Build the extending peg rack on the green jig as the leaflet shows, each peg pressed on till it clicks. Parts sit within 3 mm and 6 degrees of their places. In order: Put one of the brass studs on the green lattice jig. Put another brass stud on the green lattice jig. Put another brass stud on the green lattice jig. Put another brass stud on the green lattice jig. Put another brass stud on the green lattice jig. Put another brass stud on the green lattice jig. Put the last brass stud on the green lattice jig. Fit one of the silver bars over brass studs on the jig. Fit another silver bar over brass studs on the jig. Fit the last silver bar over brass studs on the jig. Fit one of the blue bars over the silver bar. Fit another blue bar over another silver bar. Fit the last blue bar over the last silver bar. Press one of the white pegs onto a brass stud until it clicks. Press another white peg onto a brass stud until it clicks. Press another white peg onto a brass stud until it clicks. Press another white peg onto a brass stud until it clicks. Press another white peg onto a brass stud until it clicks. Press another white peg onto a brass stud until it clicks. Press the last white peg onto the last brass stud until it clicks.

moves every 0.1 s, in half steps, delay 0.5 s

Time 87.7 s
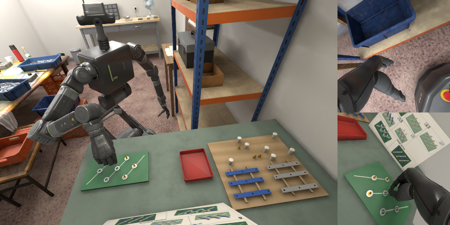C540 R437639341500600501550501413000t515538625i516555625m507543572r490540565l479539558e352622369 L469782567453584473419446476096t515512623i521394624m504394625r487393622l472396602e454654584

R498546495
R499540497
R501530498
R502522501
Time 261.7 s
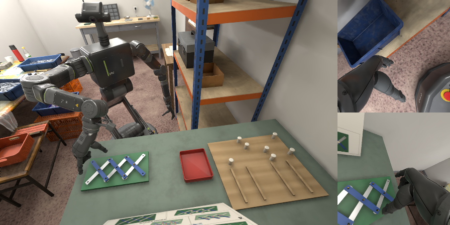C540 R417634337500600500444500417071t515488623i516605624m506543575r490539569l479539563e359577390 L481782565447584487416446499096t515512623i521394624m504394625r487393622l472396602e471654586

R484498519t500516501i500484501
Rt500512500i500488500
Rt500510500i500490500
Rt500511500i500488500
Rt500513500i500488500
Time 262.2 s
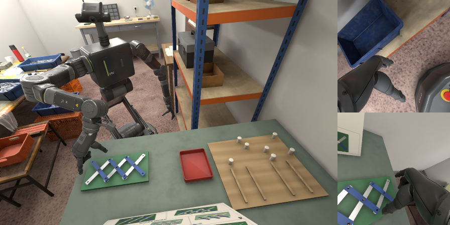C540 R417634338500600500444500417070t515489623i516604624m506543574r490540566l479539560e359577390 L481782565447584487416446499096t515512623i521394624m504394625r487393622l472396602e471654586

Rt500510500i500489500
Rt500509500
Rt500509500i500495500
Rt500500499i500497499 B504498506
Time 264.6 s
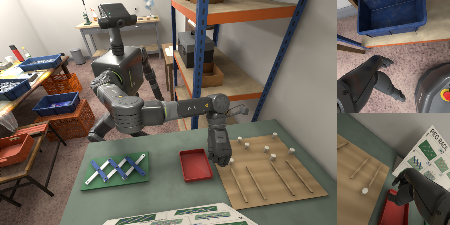C540 R548635336500600500506500400014t515526624i515567625m506544574r490540566l479539560e470576341 L469782556465584458432446449096t515512623i521394624m504394625r487393622l472396602e448654567

hold
R503504500
R510518510
R519534518
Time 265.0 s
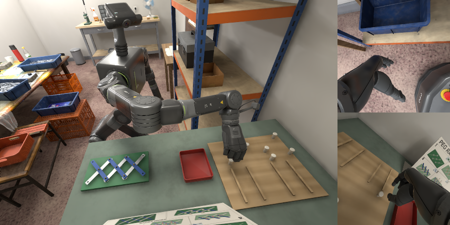C540 R559635340500600500511500401014t515526624i515567625m506544574r490540566l479539560e481576340 L468782555467584456435446446096t515512623i521394624m504394625r487393622l472396602e447654565

R517548519499498499500
R513554512
R504552504
R501544501500500500500
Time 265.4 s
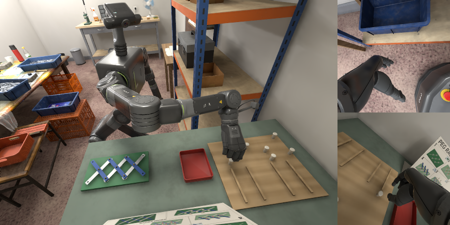C540 R558635340500600500511500401014t515526624i515567625m506544574r490540566l479539560e481577341 L468782555467584456435446446096t515512623i521394624m504394625r487393622l472396602e447654565

R499532499
R500524500
R499512499
hold
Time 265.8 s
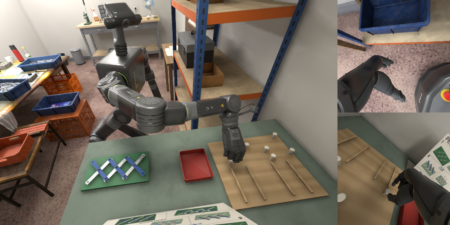C540 R561643343500600500511500401014t515526624i515567625m506544574r490540566l479539560e484580343 L468782555467584456435446446096t515512623i521394624m504394625r487393622l472396602e447654565

hold
hold
Rt500505500i500496500
hold
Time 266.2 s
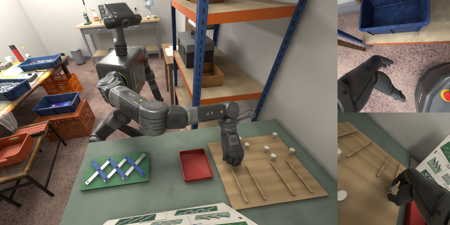C540 R561650343500600500511500401014t515526624i515567625m506544574r490540566l479539560e485584343 L468782555467584456435446446096t515512623i521394624m504394625r487393622l472396602e447654565

Rt500505500i500496500
Rt500504500i500496500
Rt500504500i500496500
Rt500504500i500496500
Rt500504500i500496500
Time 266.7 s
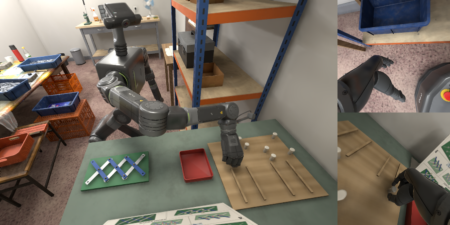C540 R561651343500600500511499401013t515527624i515566625m506543574r490540566l479539560e485584343 L468782555467584456435446446096t515512623i521394624m504394625r487393622l472396602e447654565

Rt500503499i500497499l500500499
Rt501504498i501496498m500500497r500500497l500500498
Rt501506498i501494498l500500497
R500496500m500500497r500500497
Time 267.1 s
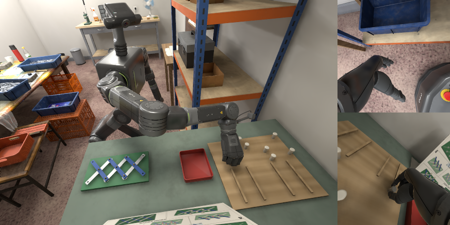C540 R561651343500600500511499401004t515533624i515561625m506543574r490540566l479539560e485584343 L468782555467584456435446446096t515512623i521394624m504394625r487393622l472396602e447654565

R500490500t500506499m500500497r500501497l500500498
R500482500e497486500
R500478500
R499464499
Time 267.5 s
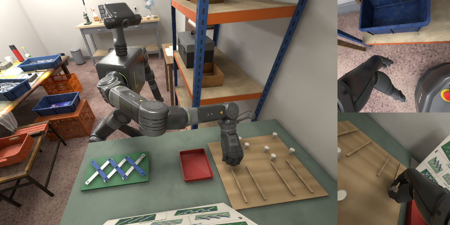C540 R561651343500600500511499401003t515534624i516560625m506544574r490540565l479539559e485584343 L468782555467584456435446446096t515512623i521394624m504394625r487393622l472396602e447654565

R499446499
R501434493497500500500
R505436483494498500500
R507452479m500500499l500501499
